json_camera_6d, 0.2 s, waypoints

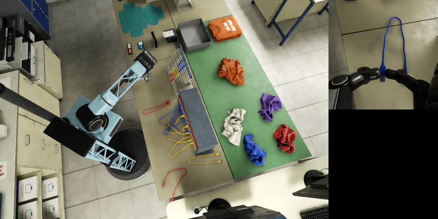R -260 -345 1868, 21 -22 95, 98 4 -21, 7, tips 0 -17 158, 30 124 157, 0 13 160, -30 124 157. Camera 1659, -5 -37 -93
{"arm": {"position": [-0.260, -0.345, 1.868], "rotation": [-0.008, -0.974, -0.226, 0.978, 0.039, -0.205], "gripper": 0.007, "thumb": [0.000, -0.017, 0.158], "index": [0.030, 0.124, 0.157], "middle": [0.000, 0.013, 0.160], "ring": [-0.030, 0.124, 0.157]}}

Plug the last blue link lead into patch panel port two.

{"arm": {"position": [-0.246, -0.330, 1.863], "rotation": [-0.203, -0.952, -0.228, 0.977, -0.182, -0.110], "gripper": 0.000, "thumb": [0.000, -0.010, 0.154], "index": [0.030, 0.126, 0.155], "middle": [0.000, 0.002, 0.153], "ring": [-0.030, 0.127, 0.154]}}
